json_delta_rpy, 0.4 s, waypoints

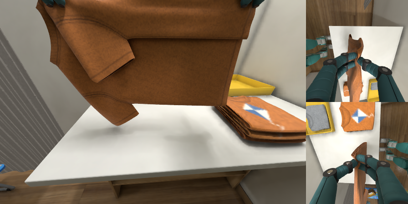R 468 -187 1135, 14 0 -99, -99 -1 -14, 0, tips 0 -6 143, 12 7 145, -12 7 145. L 468 186 1136, 15 -1 -99, 99 1 15, 0, tips 0 8 143, 12 -8 145, -12 -10 146. Base. Head 0 30. Camera 199 0 1059, 87 0 -50, 0 -100 0

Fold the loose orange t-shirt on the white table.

{"right": {"position": {"x": 68.4, "y": 1.1, "z": -49.2}, "rotation": {"roll": 0.0, "pitch": 0.3, "yaw": -0.1}, "thumb": {"thumb_x": 0.0, "thumb_y": 17.3, "thumb_z": -10.0}, "index": {"index_x": 0.0, "index_y": -14.8, "index_z": -7.1}, "middle": {"middle_x": 0.0, "middle_y": -14.3, "middle_z": -6.8}}, "left": {"position": {"x": 69.8, "y": 0.4, "z": -48.9}, "rotation": {"roll": 0.0, "pitch": 0.2, "yaw": 0.0}, "thumb": {"thumb_x": 0.0, "thumb_y": -19.2, "thumb_z": -10.6}, "index": {"index_x": 0.0, "index_y": 15.7, "index_z": -7.2}, "middle": {"middle_x": 0.0, "middle_y": 16.5, "middle_z": -7.4}}, "base": {"forward": 0.1, "left": 0.6, "turn_left": 0.0}}
